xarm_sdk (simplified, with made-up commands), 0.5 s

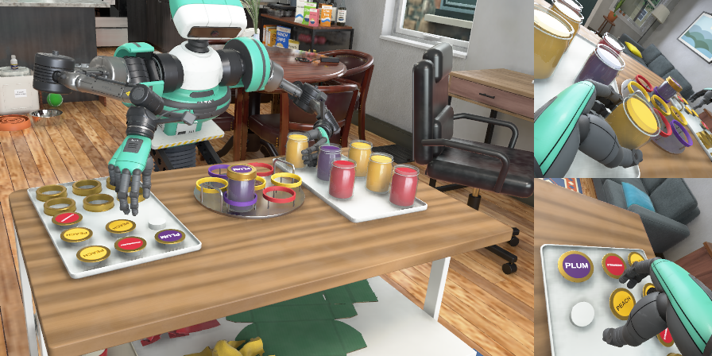R 609 -466 72, 1 0 -100, 66 -76 0, 72, tips 15 3 124, 24 90 125, 6 90 125, -10 40 66, -21 39 59. L 500 98 57, -9 -97 -24, -100 10 0, 63, tips 15 -5 125, 21 -83 126, 4 -83 126, -13 -82 122, -28 -82 109. Base. Camera 1612 -966 580, -70 60 -37, 63 77 6
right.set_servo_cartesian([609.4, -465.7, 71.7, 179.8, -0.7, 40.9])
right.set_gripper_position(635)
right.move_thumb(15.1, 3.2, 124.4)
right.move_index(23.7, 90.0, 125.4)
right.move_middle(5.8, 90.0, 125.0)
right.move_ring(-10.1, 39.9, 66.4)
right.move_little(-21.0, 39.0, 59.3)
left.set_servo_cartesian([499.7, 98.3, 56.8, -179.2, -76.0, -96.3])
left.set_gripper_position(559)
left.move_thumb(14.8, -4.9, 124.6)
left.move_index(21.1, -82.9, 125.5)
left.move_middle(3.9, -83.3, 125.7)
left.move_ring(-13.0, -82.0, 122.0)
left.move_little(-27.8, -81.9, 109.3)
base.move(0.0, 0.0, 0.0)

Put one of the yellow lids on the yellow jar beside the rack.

right.set_servo_cartesian([605.4, -506.8, 61.6, 179.6, 0.1, 39.7])
right.set_gripper_position(638)
right.move_thumb(15.0, 3.1, 124.3)
right.move_index(23.8, 89.3, 125.5)
right.move_middle(5.8, 89.3, 125.0)
right.move_ring(-10.2, 40.4, 66.0)
right.move_little(-21.1, 39.2, 59.0)
left.set_servo_cartesian([499.6, 98.7, 56.9, -180.0, -76.1, -95.5])
left.set_gripper_position(393)
left.move_thumb(18.0, -50.3, 114.6)
left.move_index(20.7, -59.5, 121.3)
left.move_middle(4.7, -70.3, 122.9)
left.move_ring(-11.9, -78.6, 120.9)
left.move_little(-27.7, -79.5, 109.3)
